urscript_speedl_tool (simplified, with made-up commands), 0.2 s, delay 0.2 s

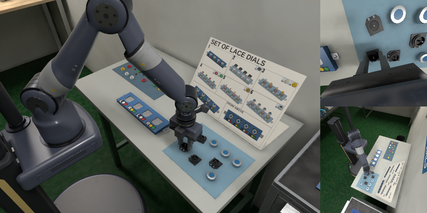R 51 684 565, 0 100 0, 77 1 -64, 31. Base. Camera 710, -4 65 76, 100 6 0

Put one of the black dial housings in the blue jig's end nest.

speedl(in_tool([0.030, -0.167, -0.081, 0.00, 0.01, 0.08]), a=5)
rq_move(191)
set_base([0.000, 0.000, 0.00])
